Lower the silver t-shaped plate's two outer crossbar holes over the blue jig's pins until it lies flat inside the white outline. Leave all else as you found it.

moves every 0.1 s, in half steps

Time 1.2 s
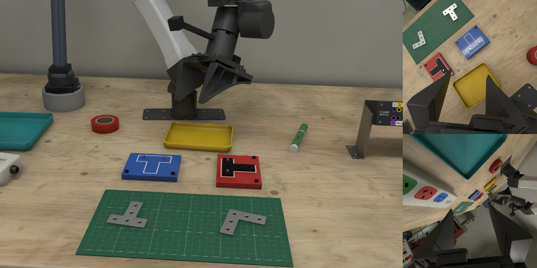C526 R397577429582556508526450583075 L494577445480585452440529575075

hold
L495500487504502498500
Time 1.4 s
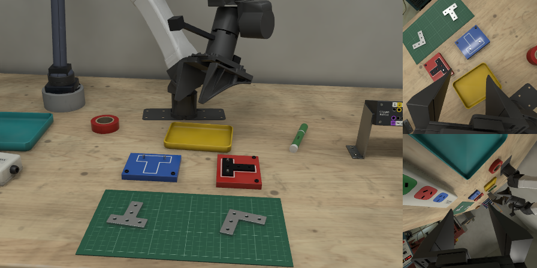C526 R397577429582556508526450583075 L494577445480585452440529575075

L484500468507506495500
L470500439511512491500
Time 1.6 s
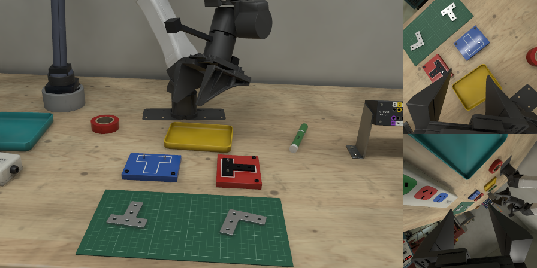C526 R397577429582556508526450583075 L492577442479587455442526577075

L458494409515518485500
L449492387518522480500
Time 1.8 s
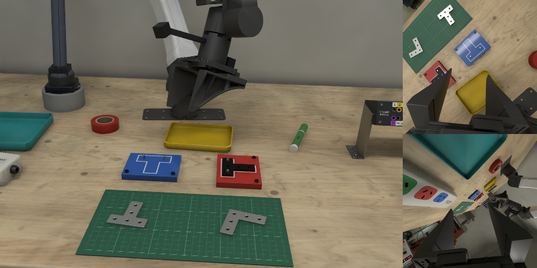C526 R397577429582556508526450583075 L488577434481590460447525581075

L444494376519524477500
L441504377522528476500
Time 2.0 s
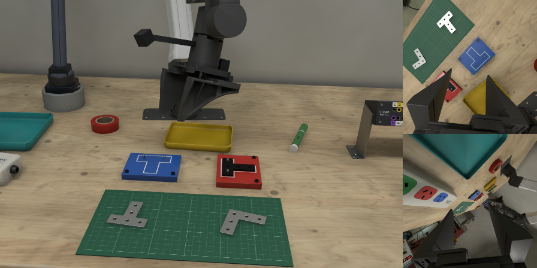C526 R397577429582556508526450583075 L484577424484593467454523586075

L438506383523532473500
L442508386524536469500
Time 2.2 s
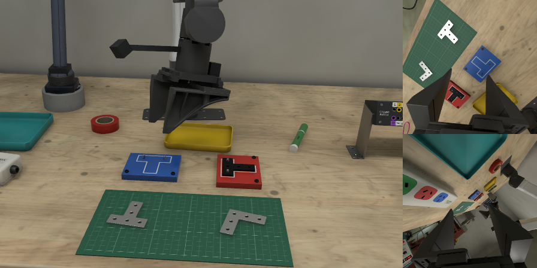C526 R397577429582556508526450583075 L479577414489596474464521591075

L446512386527538465500
L453526392528540458500
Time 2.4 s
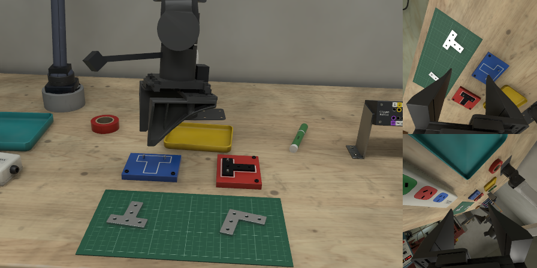C526 R397577429582556508526450583075 L474578403497598481476517596075

L461540401528544452500
L474554422528548447500
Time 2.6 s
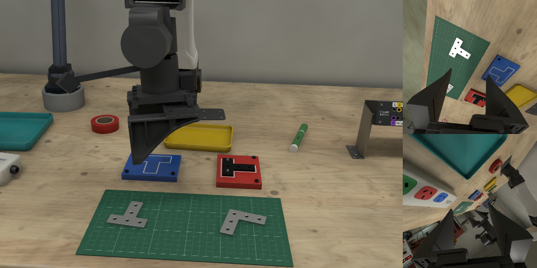C526 R397577429582556508526450583075 L472581395509599488490513599075

L485562439525550446500
L494560459519542453500
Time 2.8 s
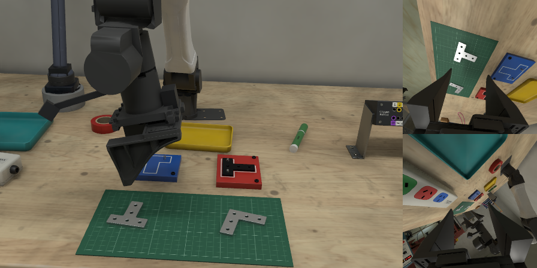C526 R397577429582556508526450583075 L471586390523597493506506600075

L500548478513532464500
L501532491507520475500
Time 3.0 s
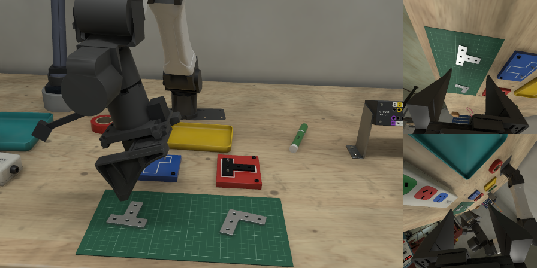C526 R397577429582556508526450583075 L471590388532595493514502599075

L501518497505512487500
hold
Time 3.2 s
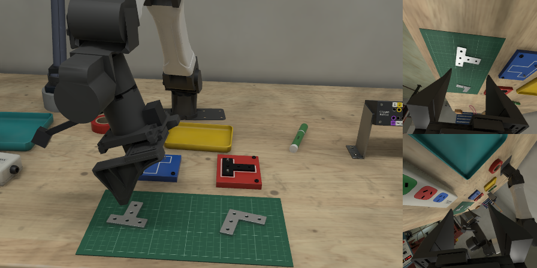C526 R397577429582556508526450583075 L471591388534594493517501599075

hold
L499506498
L501514493498504496500
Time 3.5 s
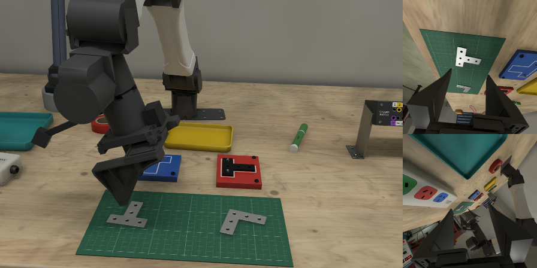C526 R397577429582556508526450583075 L471591388534594493517501598075

L504524488495504498500
L500534489492506497500
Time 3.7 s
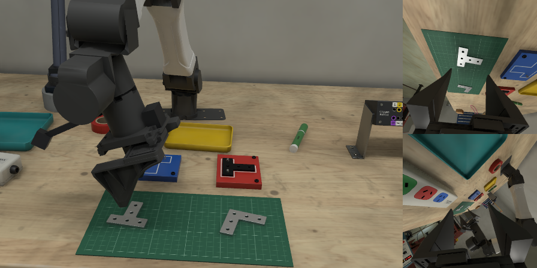C526 R397577429582556508526450583075 L471591387534594492518502598075

L498542494495508498500
L500546500498506496500
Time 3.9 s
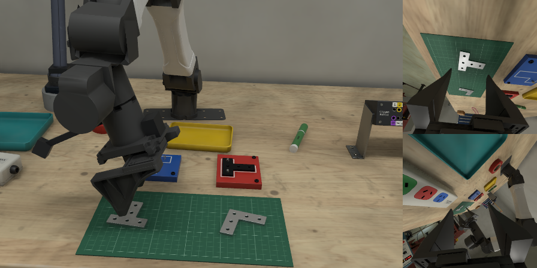C526 R397577429582556508526450583075 L471595386534593489520504598075

L501546502501504497500
L502544506505504496500
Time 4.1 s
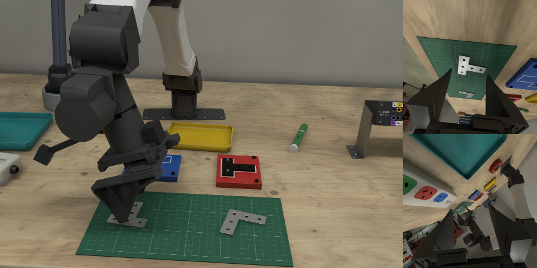C526 R397577429582556508526450583075 L471598386535593488520505598075

L502542510507502497500
L502534510
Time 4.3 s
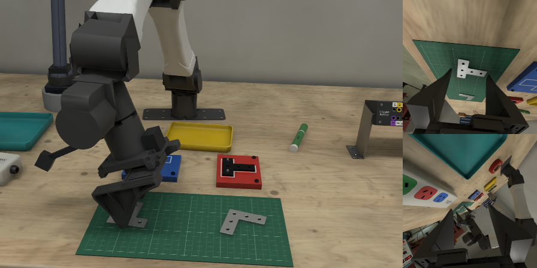C526 R397577429582556508526450583075 L471601386535593488521504598075

L501524508506502498500
hold
hold
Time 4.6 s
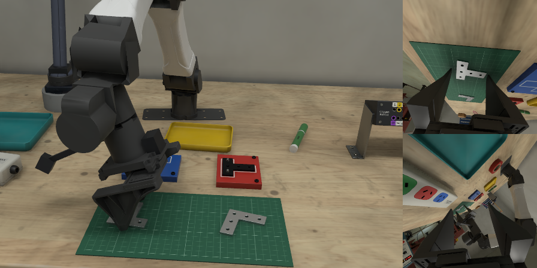C526 R397577429582556508526450583075 L471601386535593489521504598075

L501520508506502498460
L501520508506502498460
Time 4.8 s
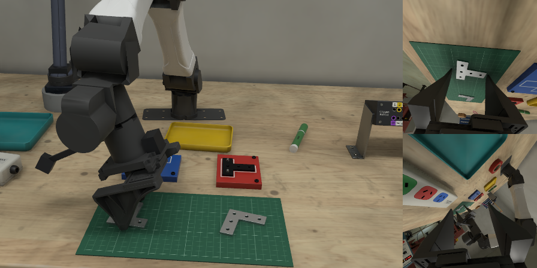C526 R397577429582556508526450583075 L471601386535593489521504598062

L501520508506502498460
L501520508506502498490
L502502506504500498490
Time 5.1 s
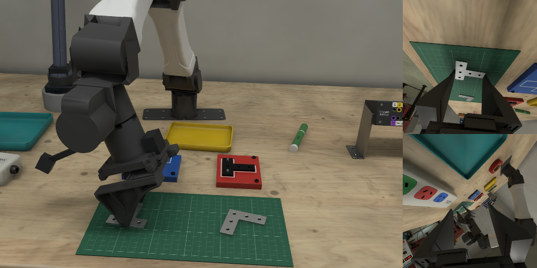C526 R397577429582556508526450583075 L471601386535593489521504598059

L503468501499500498490
L503446501499512498500
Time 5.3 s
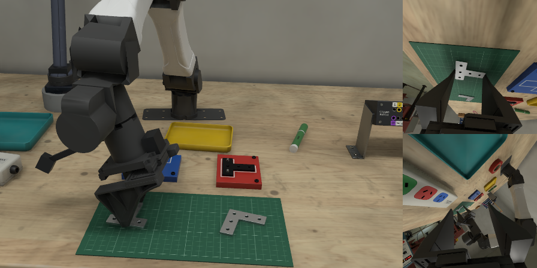C526 R397577429582556508526450583075 L471601387535593490521503598059

L503434501497536499500
L500434504496558502500
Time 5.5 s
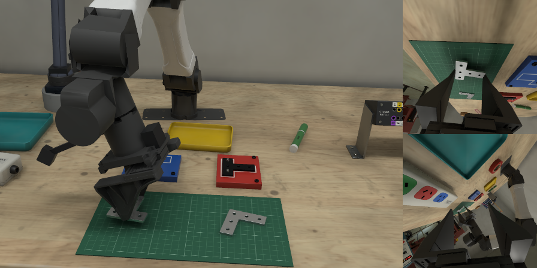C526 R397577429582556508526450583075 L472597387535593489528501596059

L498440510494572502500
L498452520496576502500
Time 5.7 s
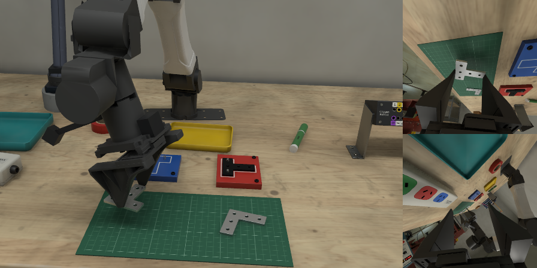C526 R397577429582556508526450583075 L471592388531593481546503589059

L501466528500578500500
L503472533502578499500
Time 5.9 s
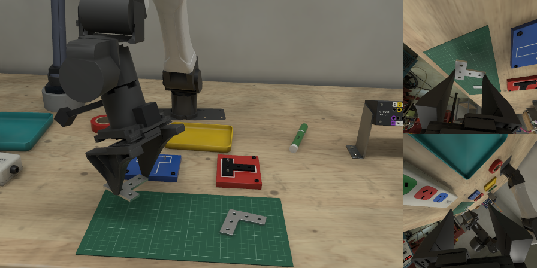C526 R397577429582556508526450583075 L471589390526593474565502576059

L506476534502578499500
L506478536500578500500
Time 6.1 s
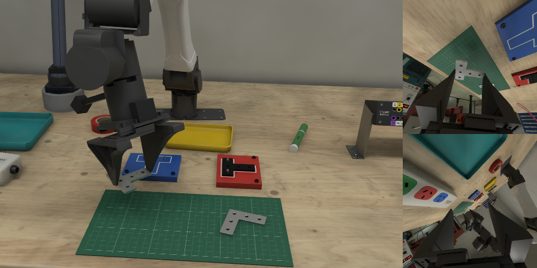C526 R397577429582556508526450583075 L471588393520593471581501559059

L506478536497578499500
L506480536497578499500
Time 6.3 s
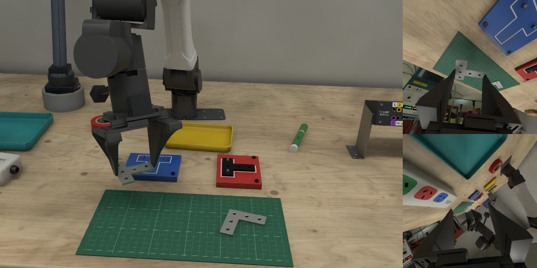C526 R397577429582556508526450583075 L472587395515594468590501544059

L505482537497578499500
L505486539498578501500
